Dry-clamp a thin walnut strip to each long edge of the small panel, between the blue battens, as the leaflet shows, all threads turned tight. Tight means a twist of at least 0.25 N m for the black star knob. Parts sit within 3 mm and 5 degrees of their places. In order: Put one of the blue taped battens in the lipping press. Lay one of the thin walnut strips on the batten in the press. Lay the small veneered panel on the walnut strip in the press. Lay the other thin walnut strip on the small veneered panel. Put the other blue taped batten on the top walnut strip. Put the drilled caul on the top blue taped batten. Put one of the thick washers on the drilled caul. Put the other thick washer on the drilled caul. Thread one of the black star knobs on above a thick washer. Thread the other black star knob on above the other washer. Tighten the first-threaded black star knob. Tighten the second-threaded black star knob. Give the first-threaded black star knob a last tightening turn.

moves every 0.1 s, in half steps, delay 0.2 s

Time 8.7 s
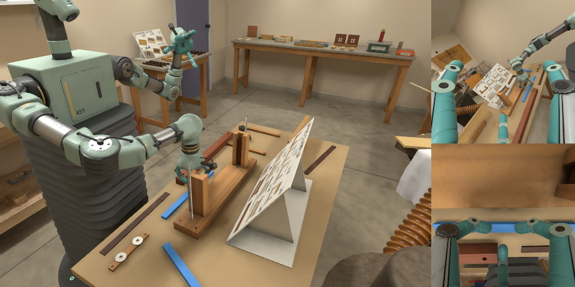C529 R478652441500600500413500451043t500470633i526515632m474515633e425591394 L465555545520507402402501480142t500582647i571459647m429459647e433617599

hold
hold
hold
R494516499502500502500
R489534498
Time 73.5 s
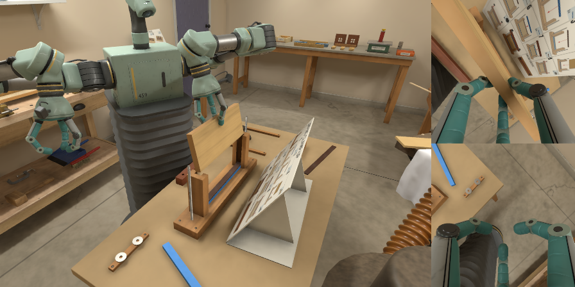C529 R394595405505595470404513524040t500472632i524514633m476514633e322554430 L498591447528595483583468454025t500518650i519489647m481489647e538536500

L500500500504500499500
L501498499506500503500
L506496497509500508500
L511494494510500513500
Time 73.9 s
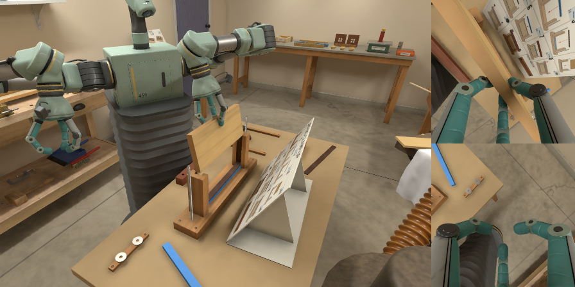C529 R393595405505595470404513524040t500472632i524514633m476514633e322554430 L498592447528595484582468454025t500518650i519489647m481489647e538536500

L516492493511500517500
L520492491511500520500
L521494490510500521500
L521498490510500521500
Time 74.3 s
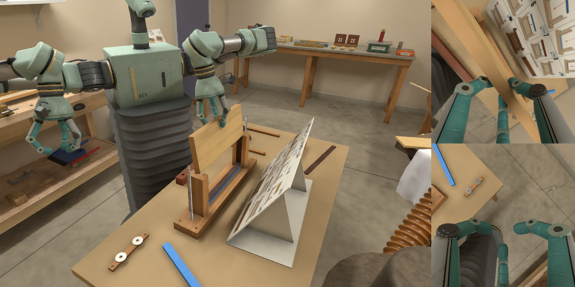C529 R394595405505595469404513524040t500472632i524514633m476514633e322554430 L500592446521597490584477452025t500518650i519489647m481489647e539538500

L520500491510500518500
L516500496
L508498500
hold
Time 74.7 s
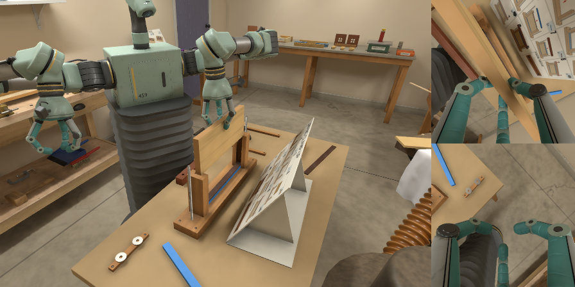C529 R394595405505595469404513524040t500472632i524514633m476514633e322554430 L503592444510599495586489451025t500518650i519489647m481489647e541541501

hold
hold
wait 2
L500518503
L500542503
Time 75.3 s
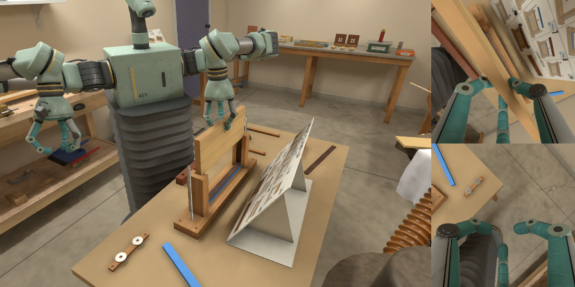C529 R393595405505595470404513524040t500472632i524514633m476514633e322554430 L503592444508600496586491451025t500518650i519489647m481489647e542541502

L500566503
L501576504
L501580504
L501582504
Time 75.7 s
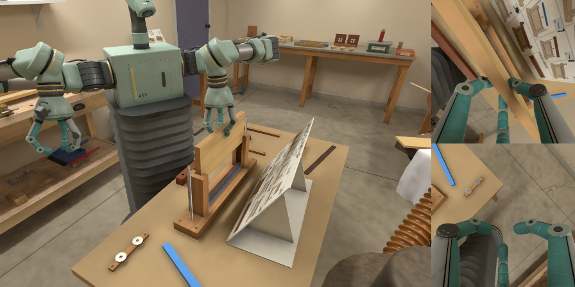C529 R393595405505595469404513524040t500472632i524514633m476514633e322554430 L503600444509600496586491451025t500518650i519489647m481489647e542545501

L500580506
L500576506
L500562506
L501548504
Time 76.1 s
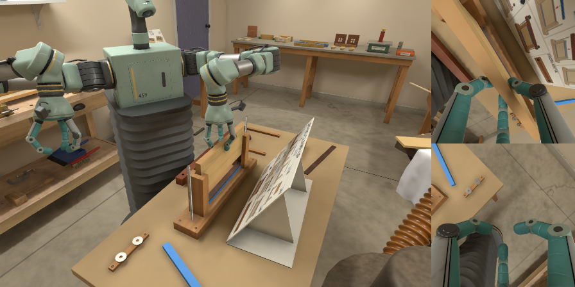C529 R394595405505595470404513524040t500472632i524514633m476514633e322554430 L503613444508600496586491451025t500518650i518489647m481489647e544554500

L501534504
L501524504
L501514504
hold
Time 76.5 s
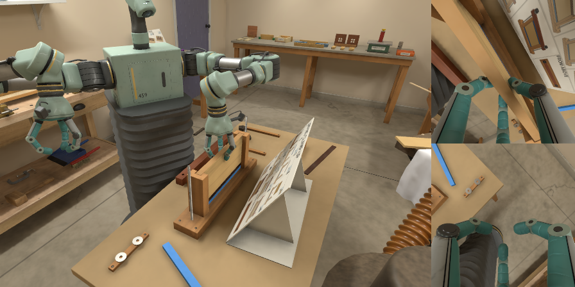C529 R393595405505595470404513524040t500472632i524514633m476514633e322554430 L503622444508600496586491450025t500518650i518489647m481489647e545560499

hold
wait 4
L501496504t500485494i502499501m498499501
Lt500504501i515492504m485492504
Lt500531504i531483504m469483504
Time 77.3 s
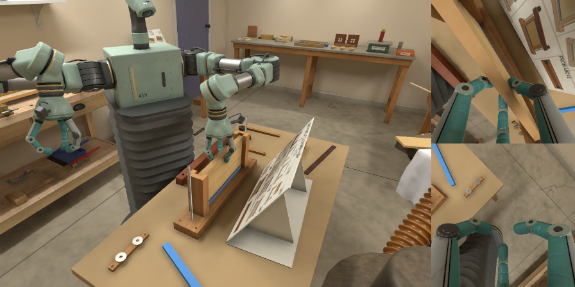C529 R393595405505595470404513524040t500472632i524514633m476514633e322554430 L503623444508600496586491451025t500518650i518489647m481489647e545562499

L499496504t500558500i546476500m454476500
Lt500556496i540477496m460477496
Lt500536493
Lt500515495
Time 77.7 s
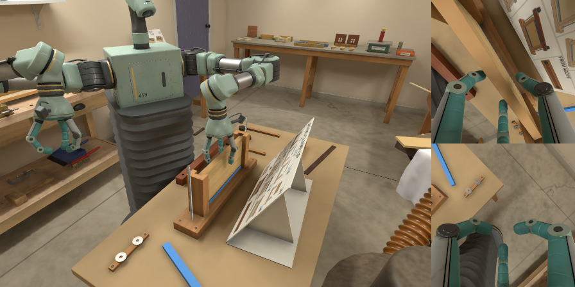C529 R394594405505595469404513524040t500472632i524514633m476514633e322554430 L503623444509600496586491451084t500546654i545474652m454474652e545562499

hold
hold
hold
L501472504t500487500i493504500m507504500
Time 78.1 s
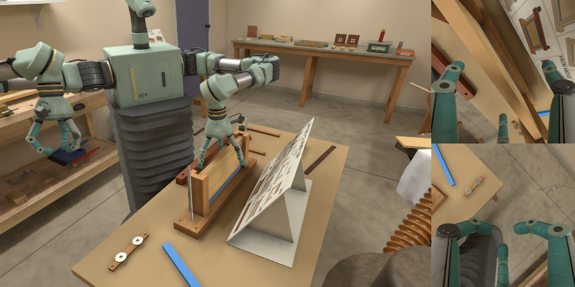C529 R393595405505595470404513524040t500472632i524514633m476514633e322554430 L503623444509600496586491451142t500582647i570459647m429459647e545562499

L504444504497500500500i490506500m510506500
L517412511486502500500t500489500i491506500
L534398523470504499500t500494499i492505499m508505499
L558402538460504494500t500495499i491505499m509505499
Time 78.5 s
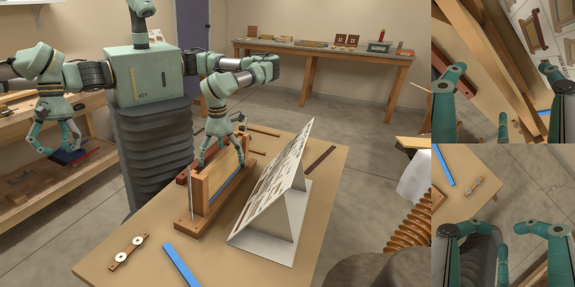C529 R394595405505595470404513524040t500472632i524514633m476514633e322554430 L503621444509600496586491451131t500572647i564463647m435463648e545560499

L582412551458504492500t500495500i491505500m509505500
L602430559470504490500t500494500i490506500m510506500
L615442563484504490500t500493500i489506500m510506500
L622454565497504489500t500493500i490506500m510506500
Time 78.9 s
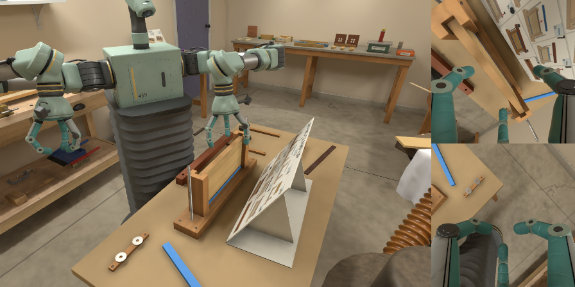C529 R393595405505595470404513524040t500472632i524514633m476514633e322554430 L511606448511597479585480452110t500565646i553469646m446469647e552553512

L626462566504502487500t500492500i490506499m510506500
L627468568507502487500t500492500i490506494m510506495
L627470568507502487500t500492500i490506491m510506492
L629472569508504489500t500492500i488507487m511506487
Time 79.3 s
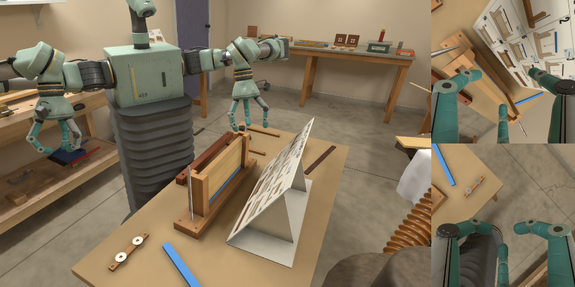C529 R394595405505595469404513524040t500472632i524514633m476514633e322554430 L530598457516595472583472451086t500556647i542476647m457475647e559550532

L629474569508504489500t500488495i495503493m509505490
L630474568508504489500t500488492i496502495m504502494
L630474568507504490500t500489489i498501498m503502498
L630472568507504490500t500489493m502501499
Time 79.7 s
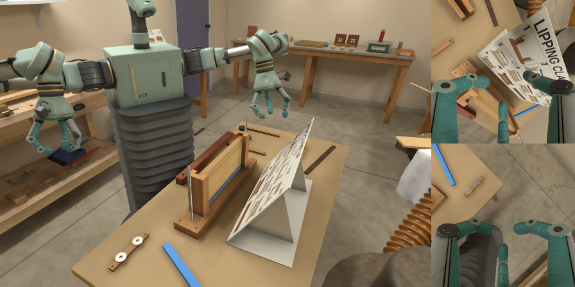C529 R394595405505595469404513524040t500472632i524514633m476514633e322554430 L550593468521595476580469448058t500545646i528484635m471483635e561549547

L629472569508504489500t500491499i491505495m509505495
L627474568508504489500t500501501i499501500m501500500
L627476568508504489500t500501497
L627490568507502490500t500500495
